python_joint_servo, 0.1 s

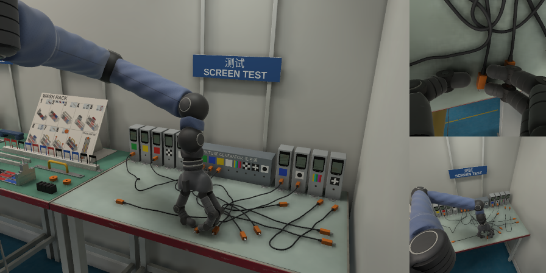R joints 78 11 114 125 66 -16 -92, 204 -676 6, -22 -7 -97, -63 -75 20, 21, tips 0 -22 158, 15 22 160, -15 22 160. Torso joints 766. Base. Camera -601 -590 543, 95 -12 -30, -12 -99 2
arm.servo_j([1.362, 0.195, 1.995, 2.185, 1.151, -0.280, -1.604])
arm.gripper.move(0.021)
arm.move_thumb(0.000, -0.022, 0.158)
arm.move_index(0.015, 0.022, 0.160)
arm.move_middle(-0.015, 0.022, 0.160)
torso.move(0.766)
base.move(0.000, 0.000, 0.000)

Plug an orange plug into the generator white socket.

arm.servo_j([1.389, 0.255, 2.017, 2.171, 1.203, -0.262, -1.676])
arm.gripper.move(0.023)
arm.move_thumb(0.000, -0.023, 0.159)
arm.move_index(0.015, 0.022, 0.161)
torso.move(0.767)
base.move(0.000, 0.000, -0.001)
